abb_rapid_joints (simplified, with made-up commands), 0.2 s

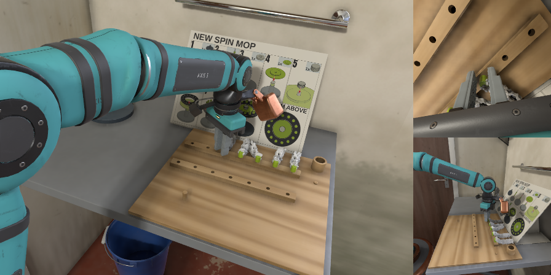R joints 15 12 96 0 72 25, 745 -178 39, 0 0 -100, 64 77 0, 20. Camera 53 -305 545, 80 20 -56, 28 -96 7
MoveAbsJ [14.6,12.1,95.8,0.0,72.1,24.9], v10, fine, tool0;
g_MoveTo 19.5;

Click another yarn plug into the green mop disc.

MoveAbsJ [14.9,12.9,94.9,0.0,72.2,24.7], v50, fine, tool0;
